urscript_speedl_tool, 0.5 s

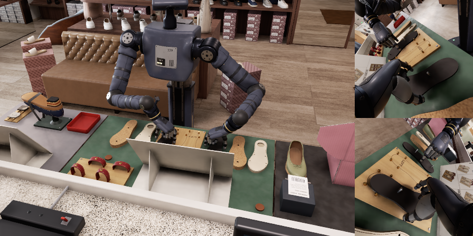R -73 945 1253, -10 99 0, 95 10 -29, 56, tips 15 -2 125, 15 95 126, 7 43 74, -10 40 66, -21 39 60. L 176 957 1208, -1 100 0, 96 1 -27, 54, tips 15 0 124, 15 -94 125, 6 -43 75, -10 -40 66, -21 -39 59. Camera 988, -1 55 84, 100 1 0

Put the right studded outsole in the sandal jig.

speedl(in_tool([0.001, 0.001, 0.022, 0.02, -0.01, 0.00]), a=5) # right
rq_move(107) # right
set_thumb([0.000, 0.000, 0.000]) # right
set_index([0.000, 0.000, 0.000]) # right
set_middle([0.000, 0.000, 0.000]) # right
set_ring([0.000, 0.000, 0.000]) # right
set_little([0.000, 0.000, 0.000]) # right
speedl(in_tool([0.000, 0.000, 0.000, 0.00, 0.00, 0.00]), a=5) # left
rq_move(110) # left
set_thumb([0.000, 0.000, 0.000]) # left
set_index([0.000, 0.000, 0.000]) # left
set_middle([0.000, 0.000, 0.000]) # left
set_ring([0.000, 0.000, 0.000]) # left
set_little([0.000, 0.000, 0.000]) # left
